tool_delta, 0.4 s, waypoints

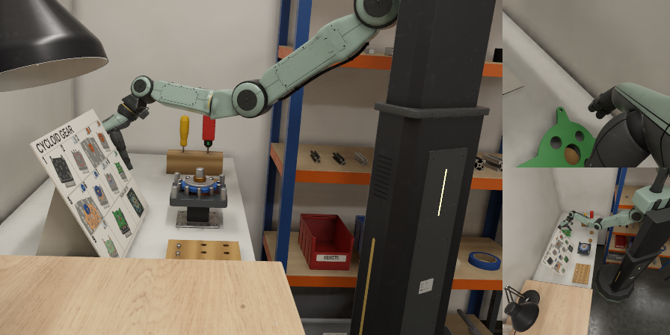R -415 420 1476, 0 100 0, -96 0 -27, 115, tips 19 -18 146, 28 134 146, 5 134 149, -14 48 80. Base. Camera 487, 2 26 97, 100 -7 0

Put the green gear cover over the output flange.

R497500550t500500499i500500500m500500500r500500500 B500500500
